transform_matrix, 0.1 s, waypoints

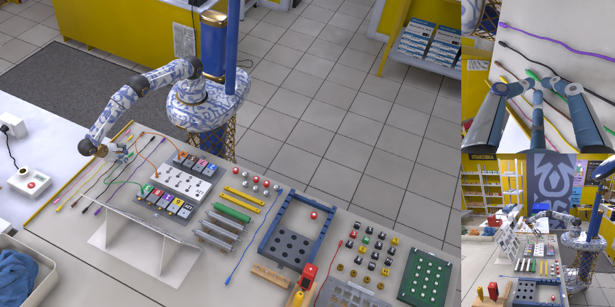R 498 -101 874, -65 12 -75, 73 -14 -67, 14, tips 0 -15 146, 13 7 147, -14 8 146. Base. Camera 1536 928 2382, -62 -29 -72, -46 88 4
matrix: 0.186 0.733 -0.654 0.498 0.983 -0.142 0.121 -0.101 -0.004 -0.665 -0.747 0.874; gripper: 0.014; thumb: 0.000 -0.015 0.146; index: 0.013 0.007 0.147; middle: -0.014 0.008 0.146
base: 0.000 0.000 0.000

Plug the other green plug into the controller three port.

matrix: 0.180 0.737 -0.651 0.492 0.984 -0.137 0.117 -0.100 -0.003 -0.661 -0.750 0.870; gripper: 0.015; thumb: 0.000 -0.016 0.146; index: 0.013 0.008 0.147
